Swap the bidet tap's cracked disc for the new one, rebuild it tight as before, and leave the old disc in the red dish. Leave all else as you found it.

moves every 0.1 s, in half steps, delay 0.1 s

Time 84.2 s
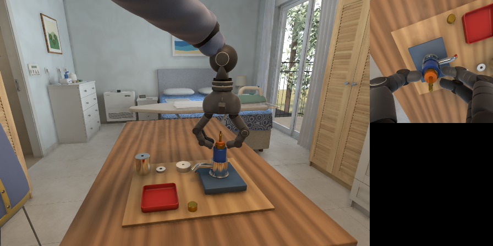C515 R525560393500600500405500533038t500469658i515530660m485529660e457460306

R497498503500598500500
R497498503500598500500
R498498501500598500500e517528502
R500498503500598500500
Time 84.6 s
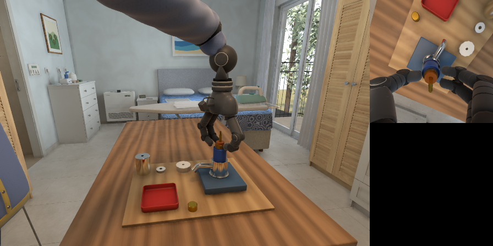C515 R525560392500600500453500588038t500469658i515530660m485529660e461466304

R497498503500596500500e511518504
R497498503500596500500e507510505
R497496503500594500500e504506507
R498498501500592500500e502506506
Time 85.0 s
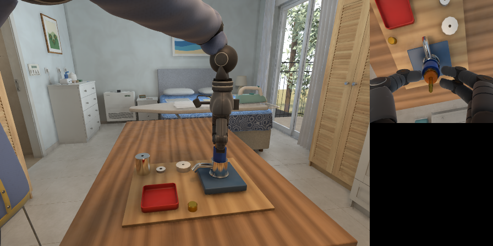C515 R526560393500600500525500597038t500469658i515530660m485529660e463469304

R498498501500594500500e504506505
R498498501500594500500e503506503
R498498501500592500500e503506503
R496498501500562500500
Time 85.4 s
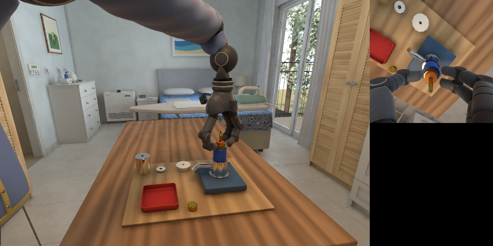C515 R526560393500600500582500557038t500469658i515530660m485529660e463469304

R497498503500524500500
hold
hold
Rt500503500i500497500m500498500
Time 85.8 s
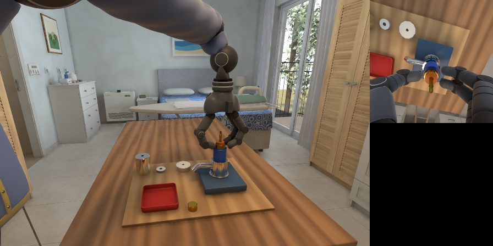C515 R526561393500600500595500532038t500469658i515530660m485529660e463470304

Rt500512500i500489500m500489500e497494505
Rt500502500i500499500m500499500
Ri500499500m500499500e497494505
Rt500496500i500495500m500501500
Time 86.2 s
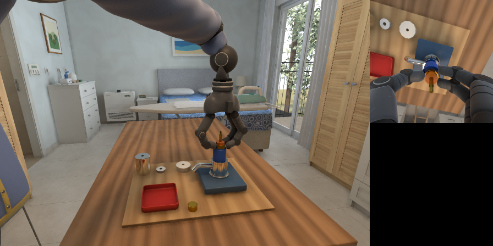C515 R525561393500600500595500532028t500474659i515524660m485524660e462468304

Rt500501499i500496499m500496499
Rt500505498i500494498m500494498
Rt500506498i500496498m500494498
Rm500496499
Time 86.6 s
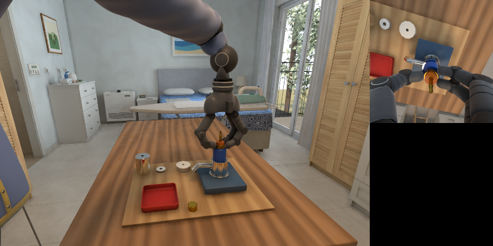C515 R526561393500600500595500532025t500474658i515521659m485522659e462467304

R498496501t500504499i500497500m500497500
Rt500505498m500496499
Rt500506498i500496499m500495499
Rt500507497i500495498m500494498
hold
Rt500508497i500494498m500493498
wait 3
R498498501500498500500
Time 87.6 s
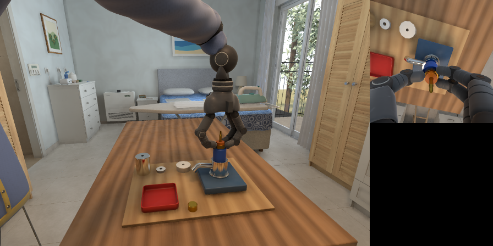C515 R526560393500600500595500532022t500475658i515519660m485520660e462467304

R498498501500466500500
R497498500500426500500e492486509
R498498501500406500500
R498498501498402501500e485478517
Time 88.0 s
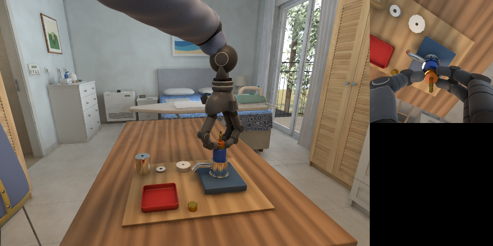C515 R525560393500600500577500564022t500475658i515519660m485520660e461465304

R498498501500400500500
R498498501500398500500e483474517
R500498500500396500500
R498498501500396500500
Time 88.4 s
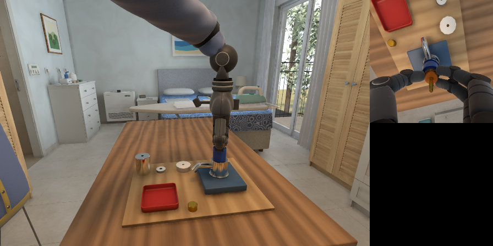C515 R525560393500600500511500599021t500475658i515519660m485520660e457459306

R498498501499398498500e478468523
R498498501499398498500
R498498501499396498500
R498498501500394500500e474470529
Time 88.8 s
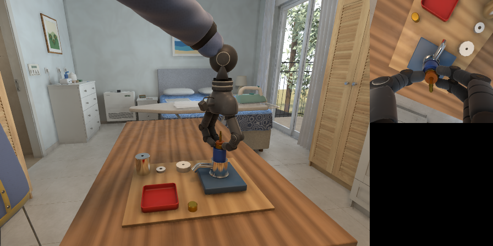C515 R525560392500600500438500578021t500475658i515519660m485520660e452452310

R500498503500392500500
R500498503499390498500
R498498501499390498500
R497498503499392498500e471470531
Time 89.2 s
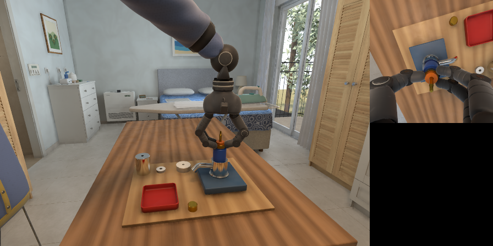C515 R526560392500600500400500508021t500475658i515519660m485520660e445445315

R497498503502392499500
R497498503502390499500
R497496503499392498500e469478538
R497498503499398498500
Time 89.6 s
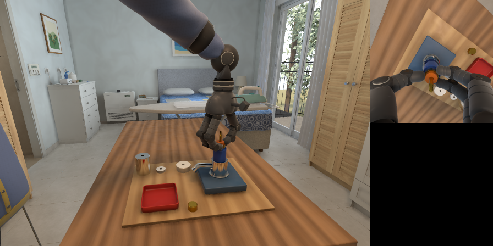C515 R526560392500600500427500432021t500475658i515519660m485520660e438438322

R496496501502404499500
R496498501502406499500e494498508
R496498501502406499500e504506499
R496496501500406500500e509506498
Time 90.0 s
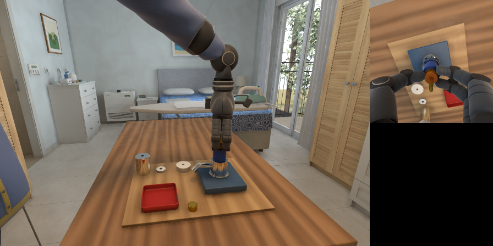C515 R526560392500600500492500400021t500475658i515519660m485519660e433434327

R496498501500406500500e509506498
R496498501500406500500e506506498
R494498499502406499500e506506498
R494498499500410500500e507506496
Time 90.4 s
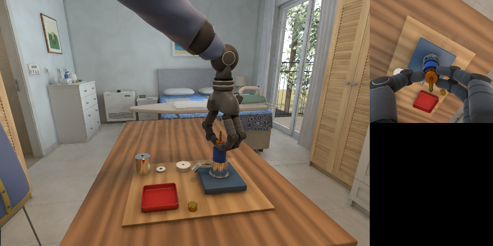C515 R526560392500600500560500420022t500475658i515519660m485520660e433434327

R496498498500442500500
R496498498500480500500
hold
hold
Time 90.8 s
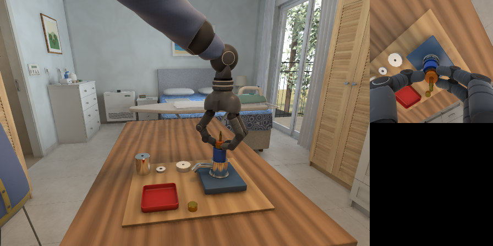C515 R526560393500600500584500446021t500475658i515519660m485520660e433434328

Rt500504499i500496498m500496498
R496498498500504500500t500501500i500499500m500499500e517514486
R496498498500506500500t500499500i500501500m500501500e520516481
R496498498501514502500t500497500i500503500m500503500e520516481
R497498500500550500500t500496500i500504500m500505500
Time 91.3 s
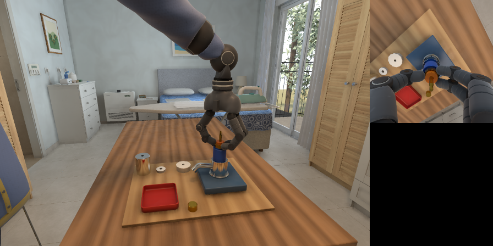C515 R526560392500600500583500444023t500474659i515520660m485520660e434435326

R498498501500588500500t500493501i500509500m500509500
R500498503500604500500t500494500i500509500
R497500503500608500500t500498500i500506500
R497500503500608500500t500501499
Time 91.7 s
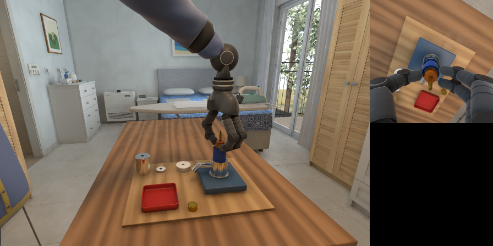C515 R526560392500600500541500409037t500468659i515527661m485527660e440439319

R497498503500608500500
R500496503500608500500
R498498504498608501500
R497500503498608501500
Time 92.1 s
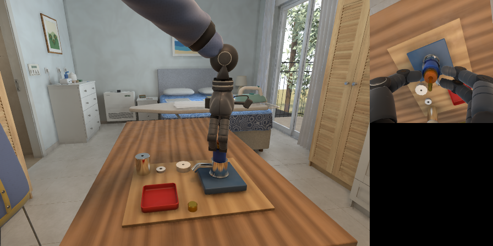C515 R526560392500600501461501408038t500469658i515530661m485529661e447447312

R497498503498606501500e528536490
R498498501498596501500e519526498
R497498503500586500500
R497498503499586498500e519526498
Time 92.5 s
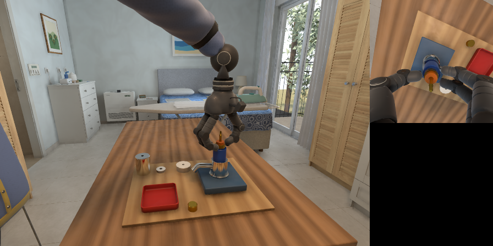C515 R526560392500600501407500463038t500469658i515530661m485529661e453453309

R498498501498596501500
R498498504498600501500
R498500501500600500500e522534495
R498498501500598500500
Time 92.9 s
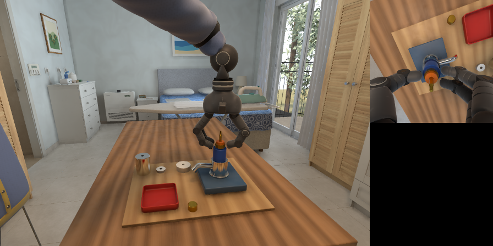C515 R526560392500600500405500533038t500469658i515530661m485529661e457460306

R497496503500598500500
R497498503500598500500
R497500503498598501500e517530502
R497498503498596501500
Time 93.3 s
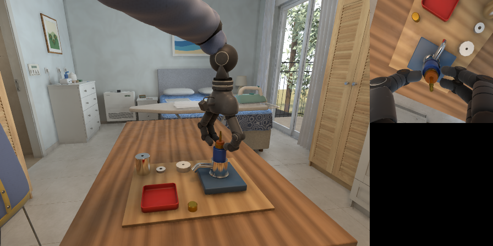C515 R526560392500600500453500589038t500469658i515530661m485529661e461466304

R498498504500596500500e511518504
R497498503500596500500e505510503
R497498500500594500500e504506505
R498498501500594500500e502506506
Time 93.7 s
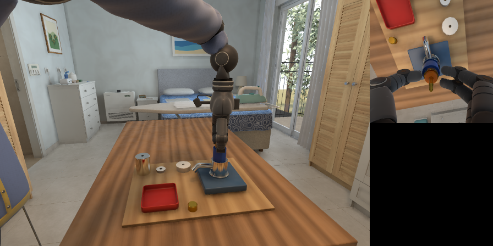C515 R526560392500600500524500597038t500469658i515530661m485529661e463469304

R498498501500594500500e502504506
R497498503500594500500e504504505
R497496503500592500500e504504505
R498498501500562500500
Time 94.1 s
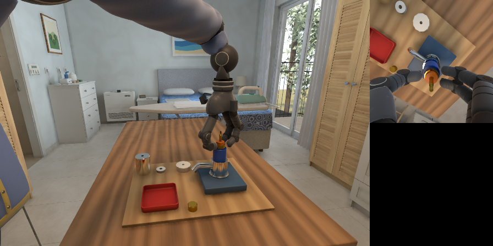C515 R526560392500600500582500557038t500469658i515530661m485529661e463469304

R498498501500524500500
hold
hold
Rt500503500i500497499m500497499
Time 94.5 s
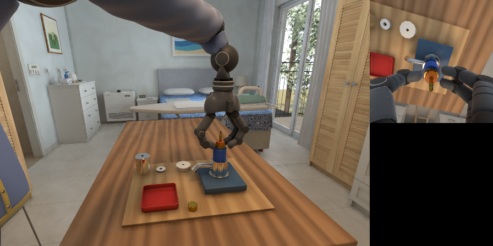C515 R526560392500600500595500532038t500469658i515530661m485529661e463469304

Rt500512500i500489499m500489499
Rt500502499i500498499m500498499
Rt500499500i500499500m500499500
Ri500495500m500495500
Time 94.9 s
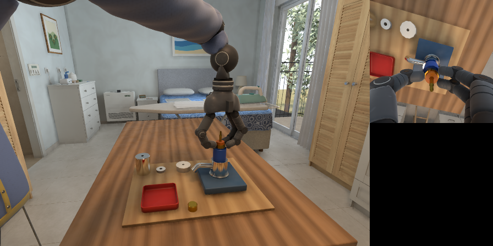C515 R525560392500600500595500532027t500474659i515524660m485524660e463469303

Ri500496500m500496500
R497498503t500499500i500495500m500495500
Rt500503500i500499500m500499500
Rt500506498i500498499m500498499
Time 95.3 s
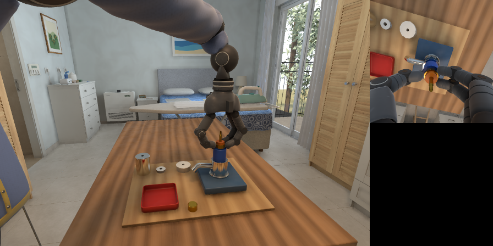C515 R526560392500600500595500532027t500471658i515520660m485521660e463469304

Rt500508497i500496498m500496498
R497498503500498500500t500506498i500497498
R498496501500466500500i500497499m500496499e489480512
R498496501499426498500m500495499
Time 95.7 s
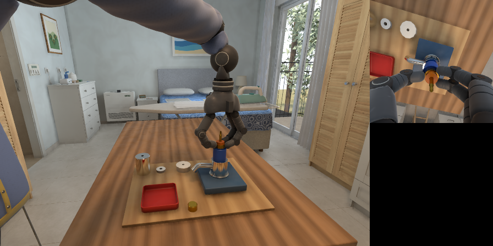C515 R526560392499600500593500536022t500475658i515520659m485520659e463469303

R497496503499406498500t500505498i500496499e483472514
R498498501500402500500t500506498m500495498
R498496501500400500500t500507497i500495498m500494497e483474514
R498496501500398500500
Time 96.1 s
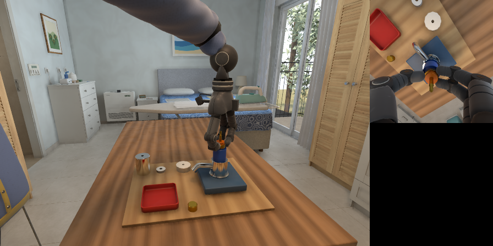C515 R525560392500600500548500588022t500475658i515519659m485519660e459462306

R498496501500398500500e481472515
R498496501500398500500
R498496501502396499500e478470521
R498496501502396499500
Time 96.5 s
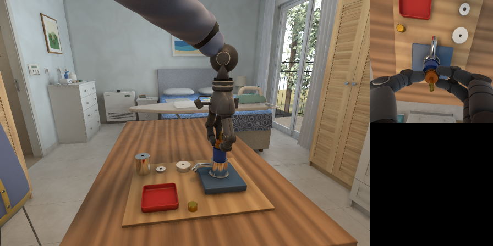C515 R525560392499600500472500596021t500475658i515519659m485519660e454455309

R498496501500396497500
R497496503499394498500
R497496503500392500500e473468530
R497496503500392500500
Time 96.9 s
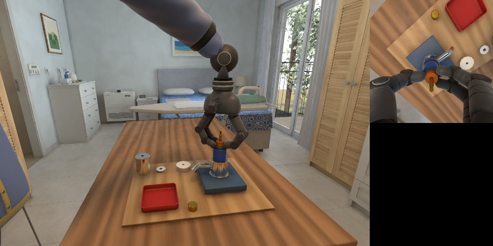C515 R526560392500600500412500547021t500475658i515519659m485519660e449448312

R497496503500390497500
R497496503502390499500
R497496503500392500500e471474531
R497496503500392500500
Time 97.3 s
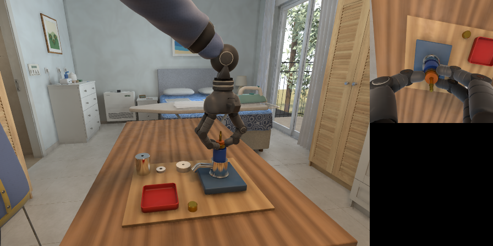C515 R526560392499600500406499467021t500475658i515519659m485519660e442441318

R496496501502392499500
R496496501502398499500
R496496501502404499500
R496496501500406500500e493498513
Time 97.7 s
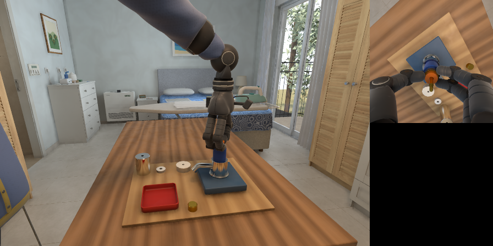C515 R526560392500600500458500409021t500475658i515519659m485519660e435435326

R496496501500406500500e504506502
R496496501500406500500e506506498
R496496501502406499500e506506498
R496496501500406500500e507506499
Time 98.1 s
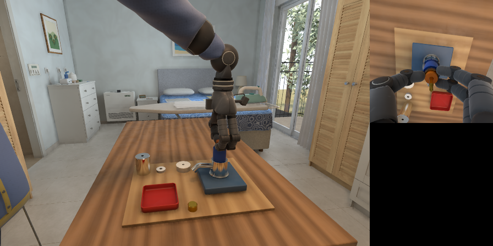C515 R526560392500600500527500404021t500475658i515519659m485519660e433434328

R496496501500406500500e507506499
R496496501500410500500e507506499
R494496499500442500500
R497496500500480500500
